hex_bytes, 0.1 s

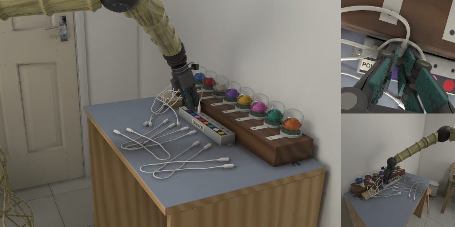R 95 525 1511, 34 93 16, 42 0 -91, 11. Base. Camera 591, 1 35 94, 100 -1 0

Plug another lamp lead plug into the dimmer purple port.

7E98027E47FE76E7FFFEA800800800
